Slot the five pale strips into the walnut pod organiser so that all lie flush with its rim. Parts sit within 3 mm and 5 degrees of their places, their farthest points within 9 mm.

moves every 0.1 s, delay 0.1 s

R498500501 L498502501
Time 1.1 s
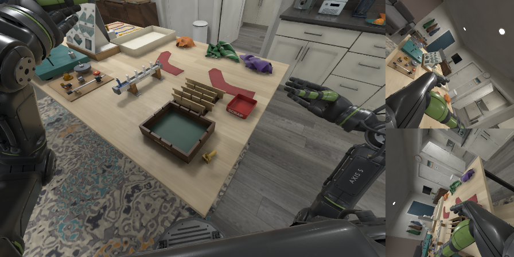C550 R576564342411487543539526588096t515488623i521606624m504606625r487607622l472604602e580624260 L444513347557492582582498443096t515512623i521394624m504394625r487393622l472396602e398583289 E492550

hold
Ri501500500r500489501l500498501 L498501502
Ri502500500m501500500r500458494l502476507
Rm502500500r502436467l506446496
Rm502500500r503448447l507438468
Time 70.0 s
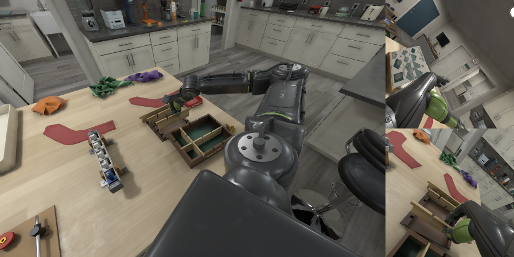C547 R481616386499600501441499581002t515538624i524555625m506555626r491540559l479540553e568555344 L378515265475493597597498525096t515512623i521394624m504394625r487393622l472396602e392584193 E443546

R515493486501522500500
R519499484502527501500r499501499l500501499
R521500482502529502500
R521501481501530502500
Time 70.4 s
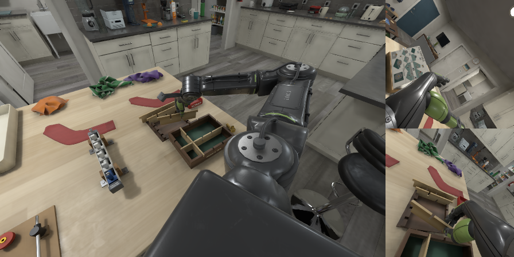C547 R488612380498600503472496596002t515538624i524555625m506555626r490542557l478541552e571554342 L378515265475493597597498525096t515512623i521394624m504394625r487393622l472396602e392584193 E443546

R521501482501531502500r500501499l500501499
R521501482501530502500
R520501482501530502500
R520502481500530502500
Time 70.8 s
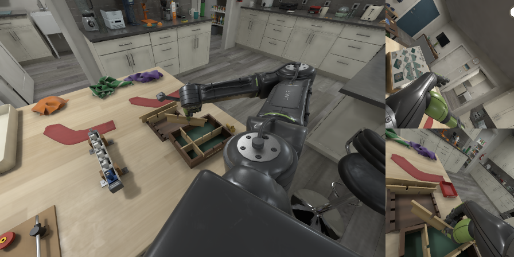C547 R497612373496600506518494598002t515538624i524555625m506555626r490542556l478542551e571554342 L378515265475493597597498525096t515512623i521394624m504394625r487393622l472396602e392584194 E443546

R521502481500530503500
R521503481500531503500
R521504481500530503500
R519504483500528503500
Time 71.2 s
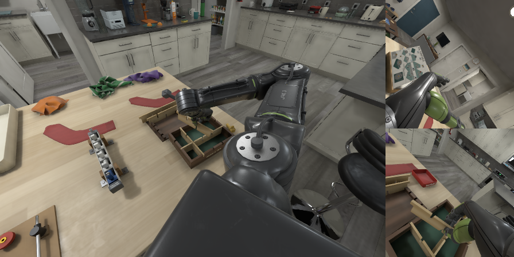C547 R506613365494599510561496579002t515538624i524555625m506555626r490542556l478542551e569554343 L378515265475493597597498525096t515512623i521394624m504394625r487393622l472396602e392584194 E443546

R517504485499525503500
R511503489499517502500
R506502494500509501500
hold
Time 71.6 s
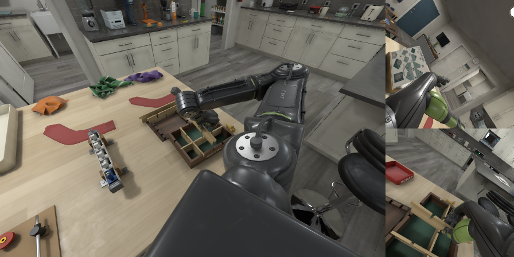C547 R512614360494599512582499557002t515538624i524555625m506555626r490542556l478542551e568554344 L378515265475493597597498525096t515512623i521394624m504394625r487393622l472396602e392584194 E443546

R501501498
hold
hold
R499507499498499498500
R498513500498499497500
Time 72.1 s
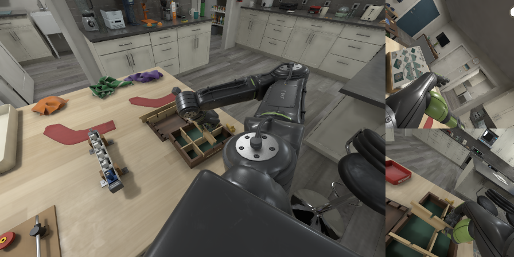C547 R513615360494599511583499556002t515538624i524555625m506555626r490542556l478542551e568554344 L378515266475493597597498525096t515512623i521394624m504394625r487393622l472396602e392584194 E443546

R498513500499500498500
R499510499
R501509498
R501508499
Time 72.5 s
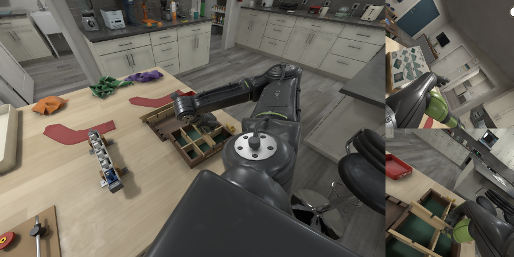C547 R512620360497600509583498556002t515538624i524555625m506555626r490542556l478542551e565556345 L378515266475493597597498525096t515512623i521394624m504394625r487393622l472396602e392584194 E443546

R500507499
R499506499
hold
hold
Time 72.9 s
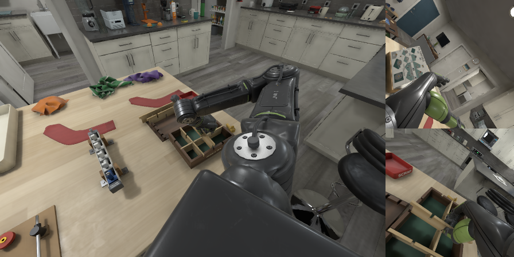C547 R512622360496600509583498556002t515538624i524555625m506555625r490542556l478542551e565556346 L378515265475493597597498525096t515512623i521394624m504394625r487393622l472396602e392584194 E443546

hold
R500504500498499499500t500511496i499494498m500494497r500501500
R499506501497499498500
R499507500497499498500
R500507500497500498500
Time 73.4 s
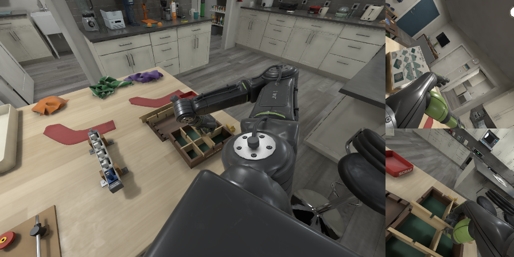C547 R512623361498600507582498557001t515538624i524555625m506555625r490543556l478542551e564557346 L378515266475493597597498525096t515512623i521394624m504394625r487393622l472396602e392584194 E443546

R500507499497500498500
R499507499497500498500
R500509499
R500510499
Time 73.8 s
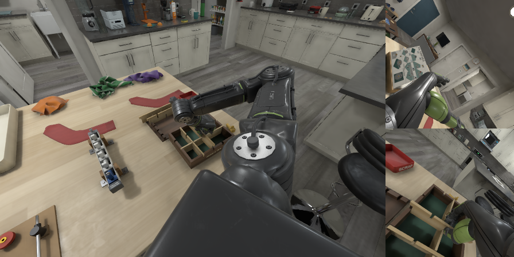C547 R511625361501600502582498557001t515538624i524555625m506555625r490543556l478542551e562558347 L378515266475493597597498525096t515512623i521394624m504394625r487393622l472396602e392584194 E443546

R500507499
hold
hold
hold
R500502499500501498500
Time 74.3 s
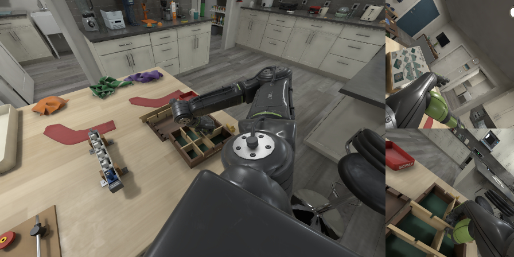C547 R511627361501600502582498557001t514538624i524555625m506555625r490543556l478542551e561558348 L378515266475493597597498525096t515512623i521394624m504394625r487393622l472396602e392584194 E443546

R500501499500502497500
R499501499500502498500t501510497m500495498
R500501498
hold
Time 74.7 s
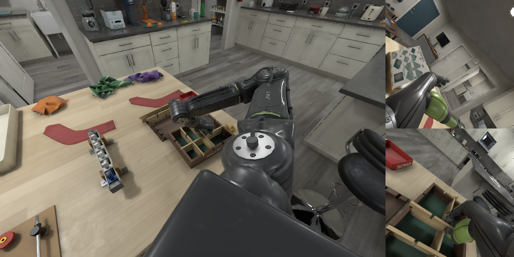C547 R511627361504600502583496555001t514538624i524555625m506555625r490543556l478542551e560559348 L378515266475493597597498525096t515512623i521394624m504394625r487393622l472396602e392584194 E443546

hold
hold
hold
R500501499501502498500t502511497m499494497
R500501499501504497500
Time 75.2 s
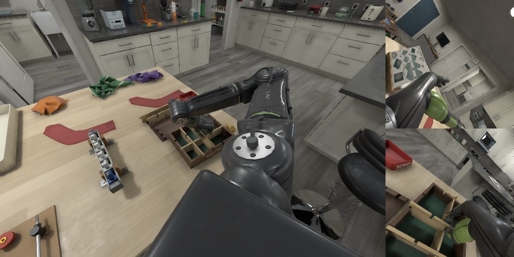C547 R511627361504600502584495555001t514538624i524555625m507555625r490543556l478542551e560559348 L378515266475493597597498525096t515512623i521394624m504394625r487393622l472396602e392584194 E443546

Rt502511496
hold
hold
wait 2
R500501499t501508497i499496498m499495497
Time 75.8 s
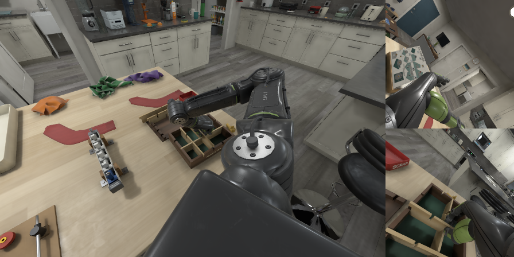C547 R511627361507600503585493552002t515538624i524555625m506555625r490543556l478542551e558560349 L378515266475493597597498525096t515512623i521394624m504394625r487393622l472396602e392584194 E443546

Rt500503499i500499499m500498499
Rt500499500i500501500m500501500
Rt500497500i500503500m500503500
Rt500495500i500505500m500505500
Rt501494500i500507500m500507500r500498503l500498503
Rt501496500i500505500m500505500r500499503l500499503
Rm500502500r500498506l501498506
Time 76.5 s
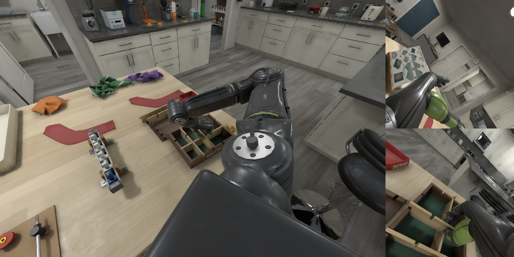C547 R511627361507600502585493552012t515533624i524560625m506560625r490543556l478542551e558560349 L378515265475493597597498525096t515512623i521394624m504394625r487393622l472396602e392584194 E443546

R500499498r500499504l500499503
R500493498l501498504
R500488499500500501500r500500502l501499503
R500488499501498505500r500500502
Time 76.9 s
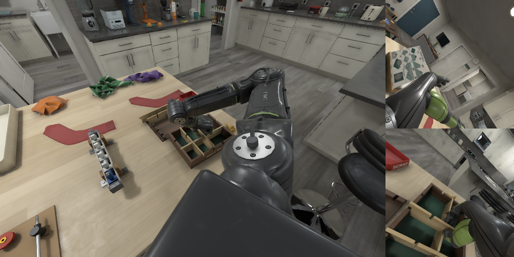C547 R511626361507600503585493552016t515531624i524562625m506563625r490541562l478539556e558559349 L378515265475493597597498525096t515512623i521394624m504394625r487393622l472396602e392584194 E443546

R498491498502496509500r500500502
R495495496505496509500r500500502l500500501
R493499495507498507500
R494502496506500505500
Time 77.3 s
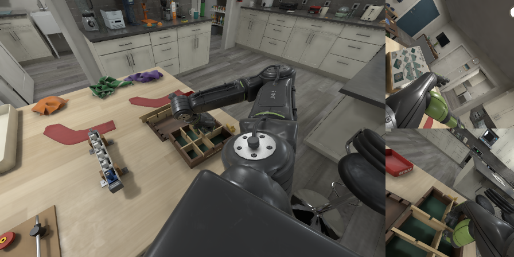C547 R510621361496600506583500556016t515531624i524562625m506563625r490541564l479539559e563557347 L378515265475493597597498525096t515512623i521394624m504394625r487393622l472396602e392584194 E443546

R496505498504501503500r500499501
R498506499502500501500
R500507498
R500509498
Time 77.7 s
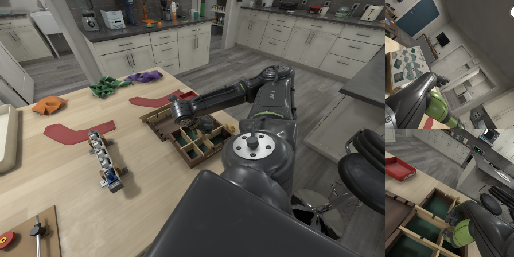C547 R508622361492599513583500555016t515531624i524562625m506562624r490540566l479539559e562557347 L378515266475493597597498525096t515512623i521394624m504394625r487393622l472396602e392584194 E443546

R499511499
R499513499m500504504
R500513499m500507506
R500513499m501511508
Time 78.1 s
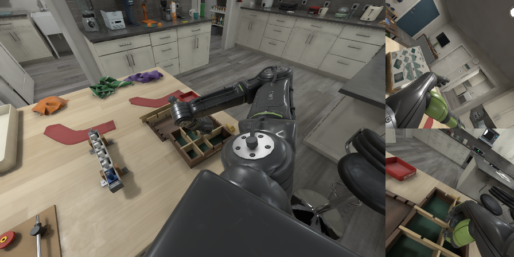C547 R508623361492599514583499556013t515531624i524562625m506556620r490540566l479539559e562558348 L378515266475493597597498525096t515512623i521394624m504394625r487393622l472396602e392584194 E443546

R502512500m501517510
Rm501522512
R503506501m501521509
Rm501513504
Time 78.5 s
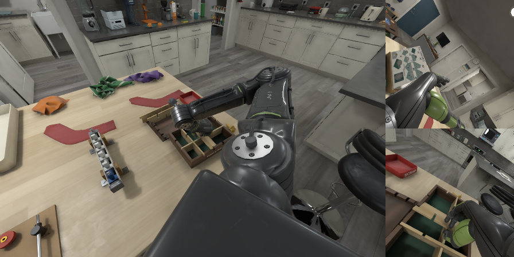C547 R508626361492599513583500556015t515531624i524562625m506561626r490540566l479539559e562558348 L378515266475493597597498525096t515512623i521394624m504394625r487393622l472396602e392584194 E443546

hold
Rt500493501i500506501m500503498
R500499498t500486501i500513501m500510497
R500497499m499507496
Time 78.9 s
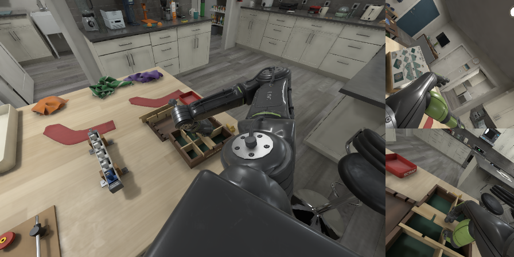C547 R507627360491599513583500556023t515530624i524563625m507573629r490540566l479539559e561558348 L378515266475493597597498525096t515512623i521394624m504394625r487393622l472396602e392584194 E443546

R501496500m500502498
R501497500499500499500m500497499
R501498502497500498500
R501499505496500498500
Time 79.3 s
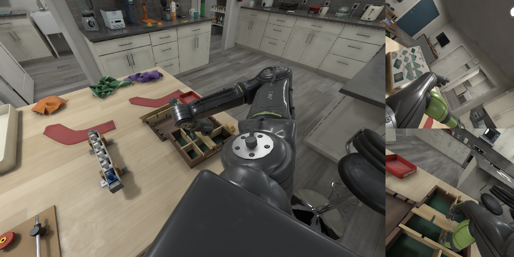C547 R508626360492599512583500556044t515518625i524575626m507578626r490540566l479539559e562558347 L378515266475493597597498525096t515512623i521394624m504394625r487393622l472396602e392584194 E443546

R501500507495500497500
R501501507495500496500
R501501506495500497500
R501500505496500497500
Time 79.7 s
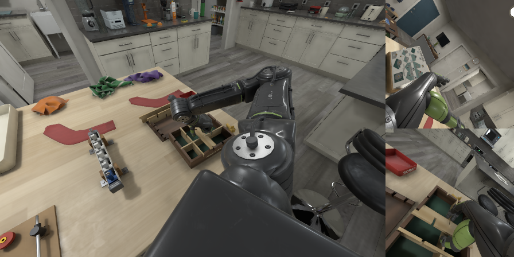C547 R508625363497600505583500556043t515518625i524575626m507577625r490540566l479539559e561558348 L378515265475493597597498525096t515512623i521394624m504394625r487393622l472396602e392584194 E443546

R501500503
R501501502499500499500
R501504500
R500507499
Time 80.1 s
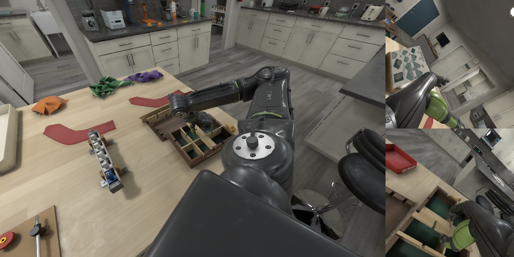C547 R509625365500600500583500556043t515518625i524575626m507577625r490540566l479539559e560558348 L378515265475493597597498525096t515512623i521394624m504394625r487393622l472396602e392584194 E443546

R500510499
R500510499
R500508498
R501505498
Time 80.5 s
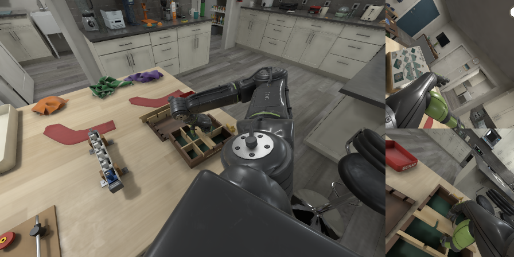C547 R509629366500600500583500556043t515518625i524575626m507577625r490540566l479539559e559559348 L378515265475493597597498525096t515512623i521394624m504394625r487393622l472396602e392584194 E443546

hold
hold
hold
Rt500506500i499493500m500495500
hold
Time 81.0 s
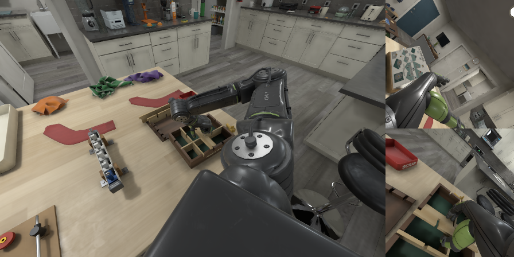C547 R509630365500600500583500556043t515518625i524575626m507577625r490540566l479539559e559559349 L378515265475493597597498525096t515512623i521394624m504394625r487393622l472396602e392584194 E443546

Rt500506500i500493500m500495500
Rt500506499i500492499m500494499
Rt500500499i500492499m500494499
Ri500492500m500495500
